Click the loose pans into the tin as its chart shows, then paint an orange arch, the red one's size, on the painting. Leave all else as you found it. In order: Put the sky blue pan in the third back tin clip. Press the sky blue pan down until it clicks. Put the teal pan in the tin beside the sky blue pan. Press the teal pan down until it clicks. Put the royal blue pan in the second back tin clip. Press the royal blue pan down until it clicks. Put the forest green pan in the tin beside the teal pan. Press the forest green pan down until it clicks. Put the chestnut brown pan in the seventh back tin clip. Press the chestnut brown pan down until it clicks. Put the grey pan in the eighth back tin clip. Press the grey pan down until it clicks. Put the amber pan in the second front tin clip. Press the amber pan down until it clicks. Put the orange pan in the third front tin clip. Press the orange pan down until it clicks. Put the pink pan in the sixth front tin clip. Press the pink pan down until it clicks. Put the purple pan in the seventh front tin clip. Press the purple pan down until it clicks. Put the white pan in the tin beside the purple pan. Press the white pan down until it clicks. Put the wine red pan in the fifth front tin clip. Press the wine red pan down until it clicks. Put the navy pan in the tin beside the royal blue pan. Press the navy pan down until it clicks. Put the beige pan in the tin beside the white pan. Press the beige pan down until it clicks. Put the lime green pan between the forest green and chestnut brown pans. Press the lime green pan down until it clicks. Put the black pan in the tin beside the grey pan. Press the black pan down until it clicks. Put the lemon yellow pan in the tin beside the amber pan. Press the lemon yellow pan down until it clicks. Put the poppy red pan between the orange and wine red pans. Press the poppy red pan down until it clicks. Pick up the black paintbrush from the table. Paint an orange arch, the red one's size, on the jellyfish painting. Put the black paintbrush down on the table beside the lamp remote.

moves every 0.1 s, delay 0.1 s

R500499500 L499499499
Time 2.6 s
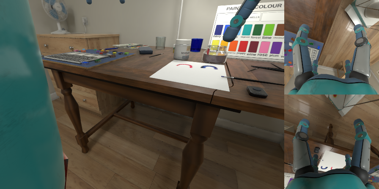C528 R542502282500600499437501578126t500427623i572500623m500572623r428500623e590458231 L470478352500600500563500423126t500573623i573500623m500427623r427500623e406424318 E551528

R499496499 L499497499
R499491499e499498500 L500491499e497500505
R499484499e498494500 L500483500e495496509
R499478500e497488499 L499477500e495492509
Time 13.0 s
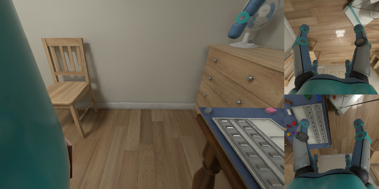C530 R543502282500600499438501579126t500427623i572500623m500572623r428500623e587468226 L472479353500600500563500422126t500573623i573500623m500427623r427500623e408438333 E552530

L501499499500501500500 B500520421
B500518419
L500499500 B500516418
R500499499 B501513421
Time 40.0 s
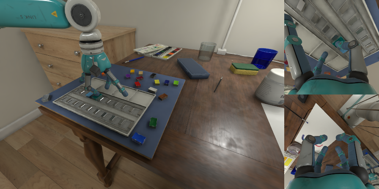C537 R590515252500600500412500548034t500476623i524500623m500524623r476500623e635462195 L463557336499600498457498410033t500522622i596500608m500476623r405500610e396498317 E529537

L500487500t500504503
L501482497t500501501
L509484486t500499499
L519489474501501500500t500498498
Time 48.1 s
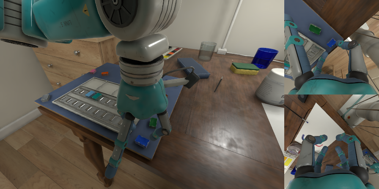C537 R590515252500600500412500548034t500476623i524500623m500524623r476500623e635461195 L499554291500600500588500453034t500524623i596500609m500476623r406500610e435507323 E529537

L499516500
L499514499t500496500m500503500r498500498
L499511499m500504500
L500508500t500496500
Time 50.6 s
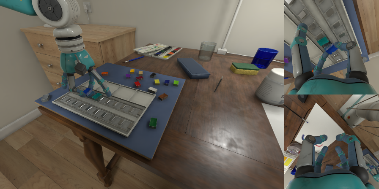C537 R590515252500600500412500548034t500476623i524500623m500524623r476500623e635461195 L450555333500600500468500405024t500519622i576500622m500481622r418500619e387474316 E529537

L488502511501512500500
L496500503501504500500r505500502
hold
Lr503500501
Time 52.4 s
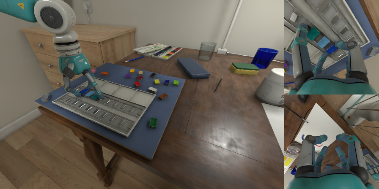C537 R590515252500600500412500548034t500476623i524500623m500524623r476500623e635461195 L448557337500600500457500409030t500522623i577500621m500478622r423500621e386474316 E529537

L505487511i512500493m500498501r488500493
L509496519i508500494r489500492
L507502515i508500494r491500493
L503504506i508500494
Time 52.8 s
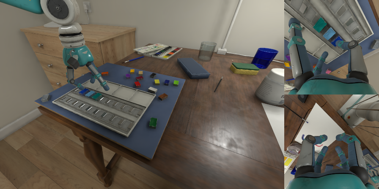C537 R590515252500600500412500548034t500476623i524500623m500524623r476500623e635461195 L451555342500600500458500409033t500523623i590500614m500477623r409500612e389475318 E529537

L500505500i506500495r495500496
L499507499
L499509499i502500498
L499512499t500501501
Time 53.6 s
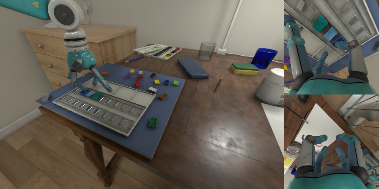C537 R590515252500600500412500548034t500476623i524500623m500524623r476500623e635462195 L451558343499600499457499410031t500522621i594500610m500477623r404500609e390477319 E529537

L500509500t500504504
L500502501t500505504
L500494501
L499487500t500505503
L501482497t500502501
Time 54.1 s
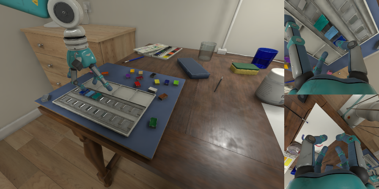C537 R590515252500600500412500548034t500476623i524500623m500524623r476500623e635461195 L451556343500600499457499409035t500525625i595500610m500477623r404500609e389475318 E529537

L512484490501498500500t500498499
L525489482500496500500t500497498
L538494473500495500500
L546497466500494500500e532516517
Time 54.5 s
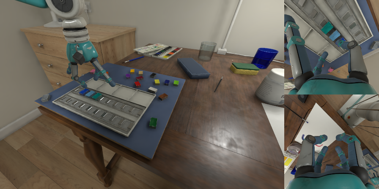C537 R590515252500600500412500548034t500476623i524500623m500524623r476500623e635461195 L458551337500600500461500408034t500524624i595500610m500477623r404500609e394476321 E529537

L549498463500494500500e539517518
L548498464500494500500
L548499464500493500500
L549499464500493500500
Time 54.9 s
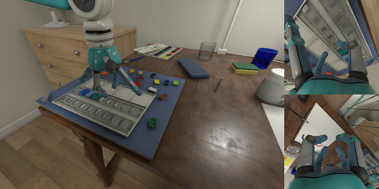C537 R590515252500600500412500548034t500476623i524500623m500524623r476500623e635461195 L479551322500600500470500405034t500524623i595500610m500477623r404500609e412485328 E529537

L549500464500493500500
L547502465500494499500
L537502471500495499500
L525502480500496500500
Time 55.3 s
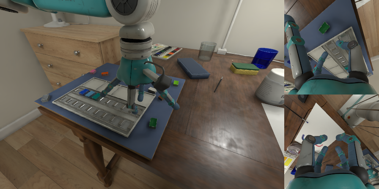C537 R590515252500600500412500548034t500476623i524500623m500524623r476500623e635461195 L500552308500600500479500402034t500524623i595500610m500477623r404500609e434493329 E529537

L513501490
hold
hold
hold
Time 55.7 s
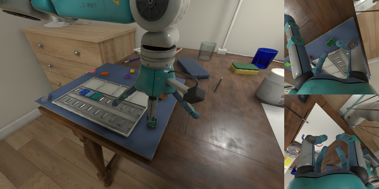C537 R590515252500600500412500548034t500476623i524500623m500524623r476500623e635461195 L505552304500600500482499402034t500524623i595500610m500477623r404500609e439494329 E529537

hold
L501507500500501500500
L501516501500502500500
L501518500
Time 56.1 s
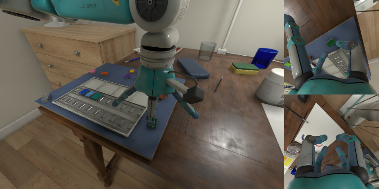C537 R590515252500600500412500548034t500476623i524500623m500524623r476500623e635461195 L506555304500600500481500402034t500524623i595500610m500477623r404500609e439496328 E529537

L501514499500501499500t500495500m500503501
L500510499t500494500m500504501
L499507499t500494500m500505500
L499504500t500498499
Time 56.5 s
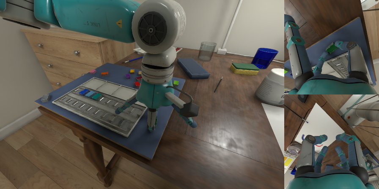C537 R590515252500600500412500548034t500476623i524500623m500524623r476500623e635461195 L506561304500600499479499402029t500520623i595500610m500478624r404500609e439498327 E529537

L499501499t500496498i501500499m500506498r501500501
L499493500t500493496i499500501m500511495r505500504
L497485500500501501500t500491496i495500504m500514494
L489480506500502500500i494500505r505500504
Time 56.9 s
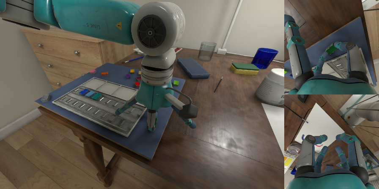C537 R590515252500600500412500548034t500476623i524500623m500524623r476500623e635461195 L506559304500600500479500402025t500518623i594500611m500480623r406500611e438496328 E529537

L478482513500504500500i494500505r505500504
L467489521500505500500i495500504r505500504
L460496525500507500500i496500503r506500504
L457499526500507500500t500491496i497500502r506500504
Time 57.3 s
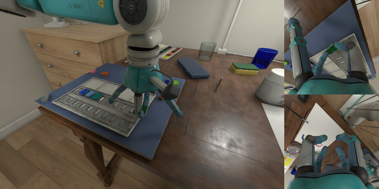C537 R590515252500600500412500548034t500476623i524500623m500524623r476500623e635461195 L495554311500600500473500404024t500518623i587500616m500481623r412500615e423490329 E529537

L457500527500507500500r506500504
L457501527500507500500r506500503
L458503526500507501500i499500501r505500503
L466504521500506501500
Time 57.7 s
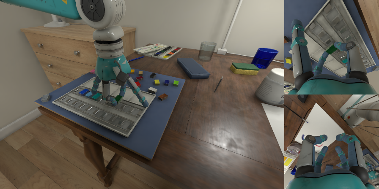C537 R590515252500600500412500548034t500476623i524500623m500524623r476500623e635461195 L478554321500600500464500407024t500518623i585500618m500481623r418500619e409484327 E529537

L477504514500504500500r504500502
L488501507r502500501
hold
Lr501500500
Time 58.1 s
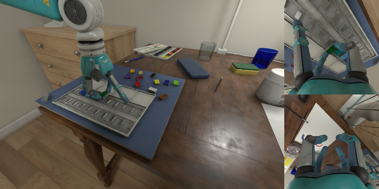C537 R590515252500600500412500548034t500476623i524500623m500524623r476500623e635461195 L467556328500600500458500409024t500518623i584500618m500481623r422500621e399481324 E529537

hold
L500500499
L500503498500501500500i501500499r502500501
L500507497
L500507497
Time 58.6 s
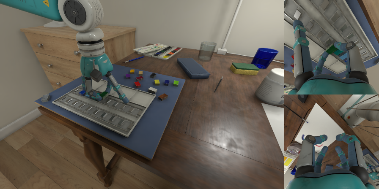C537 R590515252500600500412500548034t500476623i524500623m500524623r476500623e635461195 L468557328500600500457500410024t500518623i583500619m500481623r424500622e400482324 E529537

L499505498t500494497i502500499m500510496
L499503499t500498499i502500499m500503499r501500500
Lt500501500m500499500r501500500
Lt500502500m500498500r501500500
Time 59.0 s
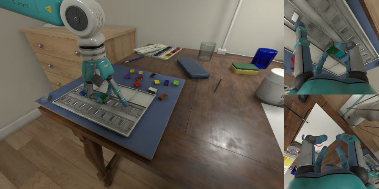C537 R590515252500600500412500548034t500476623i524500623m500524623r476500623e635461195 L468559327499600500457500410025t500519623i583500619m500480623r423500621e400483324 E529537

Lt500503500m500497500
hold
Lt500502500r500500501
Lr501500501
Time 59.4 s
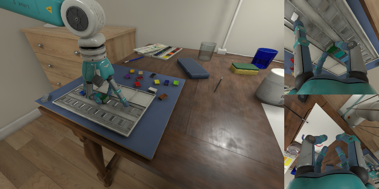C537 R590515252500600500412500548034t500476623i524500623m500524623r476500623e635461195 L468559327499600500457500410032t500522623i583500619m500477623r423500621e400483324 E529537

L498500500r500500501
L498493500
L499486502r499500500
L505487511i504500498r495500497
L510495519t500501500i508500494r488500493
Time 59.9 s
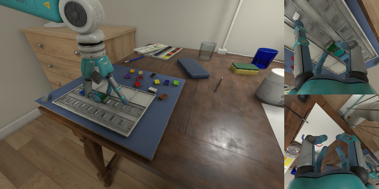C537 R590515252500600500412500548034t500476623i524500623m500524623r476500623e635461195 L468555328499600500457500410032t500522623i583500619m500477623r423500622e400480324 E529537

L508502515i507500495r487500492
L502504506i505500496r487500491
L499505500i508500493r492500493
L500506499r494500495
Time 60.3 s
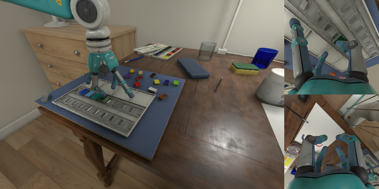C537 R590515252500600500412500548034t500476623i524500623m500524623r476500623e635461195 L470556333500600499457499410033t500523623i588500615m500477623r409500613e402482325 E529537

L500509499i508500494
L500514499t500501501i505500495r498500498
Li505500495r498500498
L501513500t500503503i503500497
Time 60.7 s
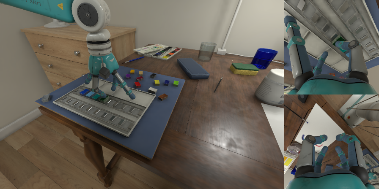C537 R590515252500600500412500548034t500476623i524500623m500524623r476500623e635462196 L470557333500600499457499410032t500522621i593500611m500477623r406500610e403483325 E529537

Lt500504504
Lt500504505
L501511501t500505505
L500500501500500500500t500507505m500498500
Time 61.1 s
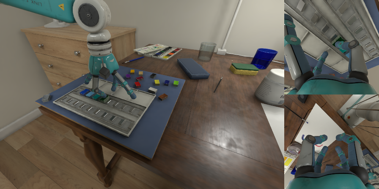C537 R590515252500600500412500548034t500476623i524500623m500524623r476500623e635462196 L470557333499600498457498410031t500521621i596500608m500477623r404500609e403483326 E529537

hold
Lt500507503
Lt500502501
Lt500501500
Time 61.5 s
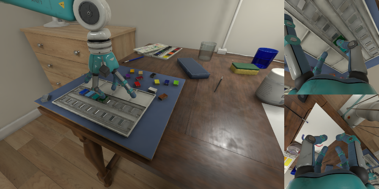C537 R590515252500600500412500548034t500476623i524500623m500524623r476500623e635461195 L470557333499600497457497410037t500526625i596500608m500475623r404500609e403482325 E529537

Lt500501500m500501500
L500496499t500501500
L500489499t500500499
L508484500501502500500t500499499
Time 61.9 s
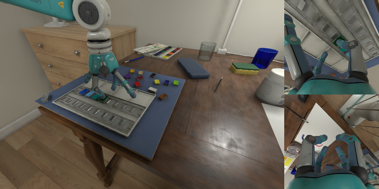C537 R590515252500600500412500548034t500476623i524500623m500524623r476500623e635461195 L470555333499600498457498410037t500526624i596500608m500476623r404500609e403481325 E529537

L520485499501506500500t500498499
L534490498500510500500
L545495498500513500500
L550498498501515500500
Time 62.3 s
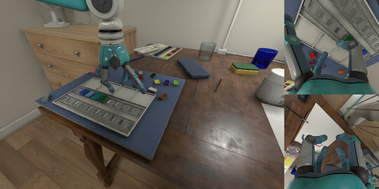C537 R590515252500600500412500548034t500476623i524500623m500524623r476500623e635461195 L484551333499600498445498416035t500524623i596500608m500476623r404500609e414483329 E529537

L551499497502515499500
L551500497501515499500
L551501498501515499500
L544502498501513499500
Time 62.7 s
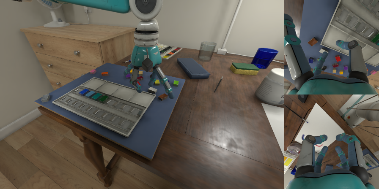C537 R590515252500600500412500548034t500476623i524500623m500524623r476500623e635461195 L506552332500600499428499431035t500524623i596500608m500476623r404500609e436486331 E529537

L532502498501510499500
R499499499 L518501499501506500500
hold
hold
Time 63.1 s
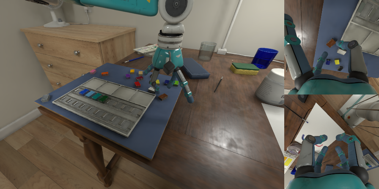C537 R590515252500600500412500548034t500476623i524500623m500524623r476500623e635461195 L516553332500600500421500439035t500524623i596500608m500476623r404500609e445487330 E529537

L499499499
hold
hold
L501506499500499500500
L501514499
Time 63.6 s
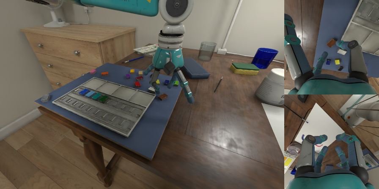C537 R590515252500600500412500548034t500476623i524500623m500524623r476500623e635461195 L516553332500600500421500438035t500524623i596500608m500476623r404500609e445487330 E529537

L501516499500499500500
L500514500t500496500m500504500
L500510500t500495500m500505500
L500507499t500495500m500505500
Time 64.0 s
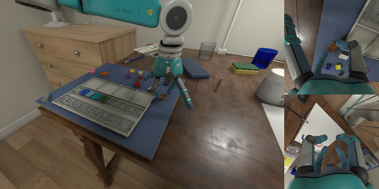C537 R590515252500600500412500548034t500476623i524500623m500524623r476500623e635461195 L516560332500600500422500437033t500523623i596500608m500476623r404500609e446490329 E529537

L500503499t500495500m500505500
L499502499t500497499i499500501m500505498
L499494499t500494497i497500503m500510496r503500503
L497486499500499499500t500491495i495500504m500514493r505500504
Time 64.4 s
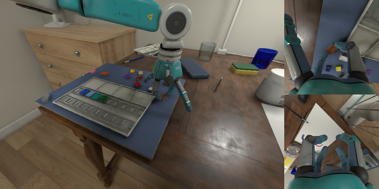C537 R590515252500600500412500548034t500476623i524500623m500524623r476500623e635462195 L516561332500600500422500437026t500519623i596500608m500480623r404500609e446491329 E529537

L487481496500495499500i495500504m500513494r505500504
L472484491500490500500t500491496i495500504m500513494r505500504
L458491487500484500500i495500504r505500504
L450497485499481500500i495500504r506500504
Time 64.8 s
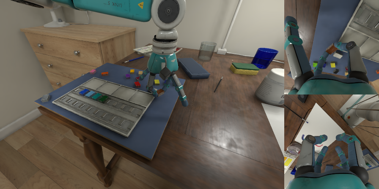C537 R590515252500600500412500548034t500476623i524500623m500524623r476500623e635461195 L508555330500600500429500430024t500519623i591500613m500481623r410500614e435487331 E529537

L447500483499480500500i494500504r506500504
L449502484500481500500i494500504r505500503
L459504487500485500500i494500503r506500503
L472504491499489500500i494500503r505500503
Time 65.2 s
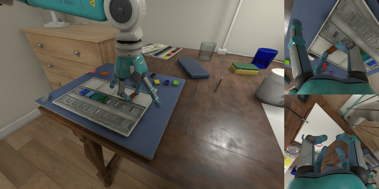C537 R590515252500600500412500548034t500476623i524500623m500524623r476500623e635461195 L486555323500600501452501412024t500519623i584500618m500481623r416500618e415486328 E529537

L486502495i495500503r505500503
L495499498i494500503r504500502
hold
hold
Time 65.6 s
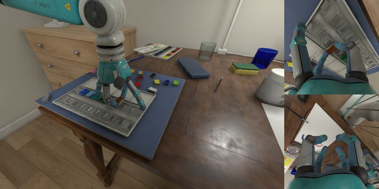C537 R590515252500600500412500548034t500476623i524500623m500524623r476500623e635461195 L481556321500600500458500409024t500519623i578500621m500481623r422500621e411486327 E529537

L500502499
L499505498r502500501
L499506499
L499504500t500493498m500510496r501500500
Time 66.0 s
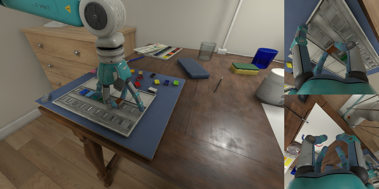C537 R590515252500600500412500548034t500476623i524500623m500524623r476500623e635461195 L481558321500600500458500409024t500519623i575500622m500481623r423500621e411487327 E529537

L500503500t500498499m500503499
L499502500t500501500m500499500r499500500
Lt500502500m500498500r500500501
L499501500t500503500m500497500
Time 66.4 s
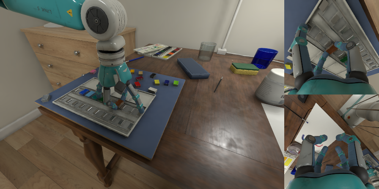C537 R590515252500600500412500548034t500476623i524500623m500524623r476500623e635462195 L481559321499600500458500409027t500520623i575500622m500480623r422500621e412488327 E529537

Lr501500500
Lr499500499
hold
L499500500r501500500
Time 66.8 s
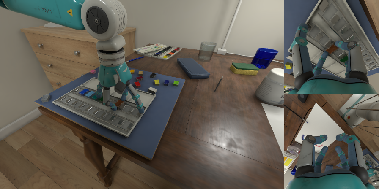C537 R590515252500600500412500548034t500476623i524500623m500524623r476500623e635462195 L481559321499600501458500409032t500522623i575500622m500478623r422500621e412488327 E529537

L499492500
L500485502
L505487511i504500498r497500498
L509495519i511500494m500499500r488500494
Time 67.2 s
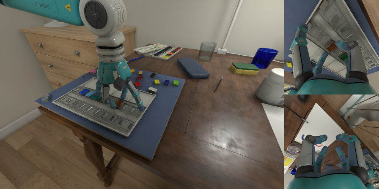C537 R590515252500600500412500548034t500476623i524500623m500524623r476500623e635461195 L481555322500600500458500409032t500523623i575500622m500477623r424500621e412485328 E529537

L507502515t500501500i512500493r486500492
L503504505i511500493r489500493
L500505500i510500493r494500495
L500506499i508500494r495500496
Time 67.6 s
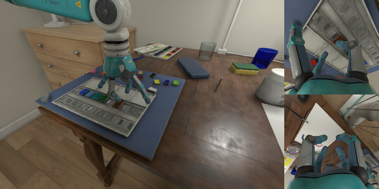C537 R590515252500600500412500548034t500476623i524500623m500524623r476500623e635461195 L483556327500600500458500409033t500523623i586500616m500477623r411500615e413486328 E529537

L499509499i506500495r495500496
L499512499i504500497
L499512500i503500498r497500497
Lt500503503r497500497
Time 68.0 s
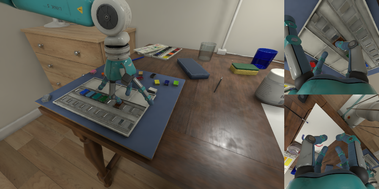C537 R590515252500600500412500548034t500476623i524500623m500524623r476500623e635462195 L483558327500600499458499409031t500521621i595500609m500476623r409500613e414487329 E529537

Lt500504504
Lt500505504r497500498
L500509501
L500502501t500506504
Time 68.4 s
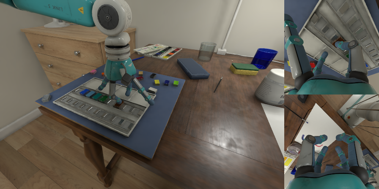C537 R590515252500600500412500548034t500476623i524500623m500524623r476500623e635462195 L483558327500600499458499409031t500521621i596500609m500476623r409500613e414487329 E529537

L500494501r496500496
L499487501t500506504
L497482500502499499500t500503501
L485485500501494500500t500498499
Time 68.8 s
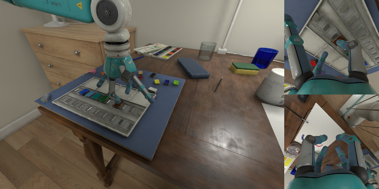C537 R590515252500600500412500548034t500476623i524500623m500524623r476500623e635461195 L483554327500600500458500409037t500527625i596500609m500476623r405500610e413484328 E529537

L470491501500489500500t500497498
L454496501500484500500t500497498
L444498501500481500500
L441499502500479500500
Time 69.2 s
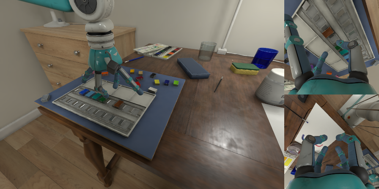C537 R590515252500600500412500548034t500476623i524500623m500524623r476500623e635461195 L468551327500600500475500403034t500524623i596500609m500476623r404500608e396478322 E529537

L441499503499479500500
L441499503499479500500
L440500502500479500500
L440501502500479500500
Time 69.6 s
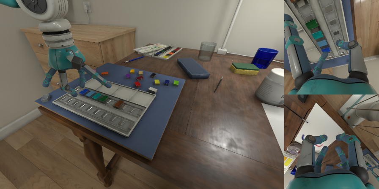C537 R590515252500600500412500548034t500476623i524500623m500524623r476500623e635461195 L443551329500600500507500400034t500524623i596500609m500476623r404500608e378466309 E529537

L443502502500480500500
L454503502500484500500
L468503501500489500500
L484501501500494500500
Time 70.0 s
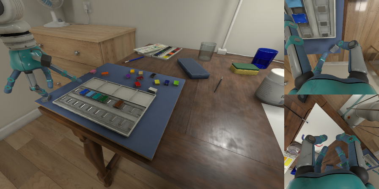C537 R590515252500600500412500548034t500476623i524500623m500524623r476500623e635462195 L421553329500600501532501405034t500524623i596500609m500476623r404500608e371456298 E529537

L495500500
hold
hold
hold
hold
